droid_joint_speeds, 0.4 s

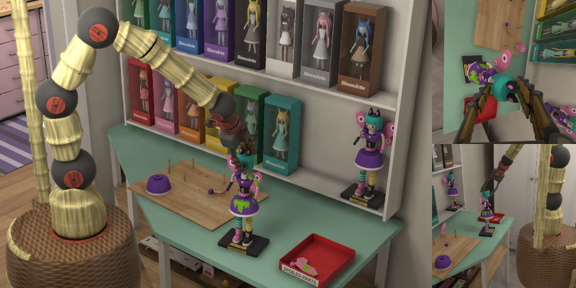R joints 16 -6 30 109 47 35 3, 574 -33 1116, 44 31 -84, 69 48 54, 59. Torso joints 253. Base. Camera -323 -1654 2064, 40 81 -44, 90 -44 -1

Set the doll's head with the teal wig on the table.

[0.01, 0.07, -0.12, -0.11, -0.19, 0.17, 0.12, 0.58, 0.000, 0.000, 0.000, 0.000]
